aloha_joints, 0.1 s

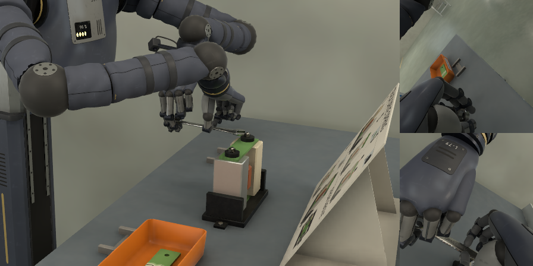R joints 67 31 -71 94 102 -67 -38, 473 -10 144, -13 9 -99, -7 99 9, 3, tips 18 32 107, 19 56 109, 7 45 65, -10 42 58, -22 41 52. L joints 64 33 -75 125 64 -66 -1, 383 -19 143, 13 1 -99, -6 100 0, 6, tips 15 -36 124, 23 -57 125, 7 -58 125, -10 -40 66, -22 -39 60. Torso joints 721. Base. Camera 1103 -1195 585, -46 83 -32, 87 50 3
[1.108, 0.571, -1.306, 2.178, 1.122, -1.144, -0.018, 0.07, 0.015, -0.036, 0.124, 0.023, -0.057, 0.125, 0.007, -0.058, 0.125, -0.010, -0.040, 0.066, -0.022, -0.039, 0.060, 1.169, 0.549, -1.245, 1.642, 1.776, -1.164, -0.668, 0.03, 0.018, 0.032, 0.107, 0.019, 0.056, 0.109, 0.007, 0.045, 0.065, -0.010, 0.042, 0.058, -0.022, 0.041, 0.052, 0.721, 0.000, 0.000, 0.000]

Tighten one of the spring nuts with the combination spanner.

[1.095, 0.473, -1.318, 2.168, 0.950, -1.215, 0.217, 0.06, 0.016, -0.037, 0.124, 0.023, -0.057, 0.126, 0.007, -0.058, 0.125, -0.010, -0.040, 0.066, -0.021, -0.039, 0.060, 1.177, 0.518, -1.227, 1.551, 1.858, -1.286, -0.861, 0.00, 0.018, 0.034, 0.105, 0.020, 0.051, 0.106, 0.007, 0.045, 0.065, -0.010, 0.041, 0.059, -0.021, 0.041, 0.052, 0.721, 0.000, 0.000, 0.000]
